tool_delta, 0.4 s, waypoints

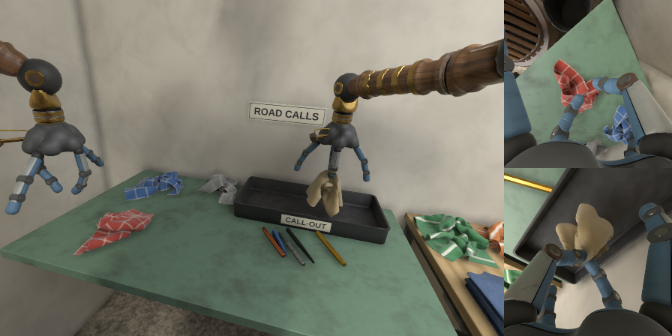R 291 312 799, 2 99 10, 25 -11 96, 0, tips 0 -14 175, 115 0 177, 0 4 171, -115 0 177. L -488 327 617, 0 100 0, -100 0 8, 29, tips 0 25 179, 146 0 157, 0 -24 179, -146 0 157. Base. Camera 485, 2 36 93, 100 -6 0

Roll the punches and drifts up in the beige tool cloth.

R500500500t500518487i501500500m500478482r500500500 L500500500500500500499t500500500i500500500m500500500r499500499 B500500500
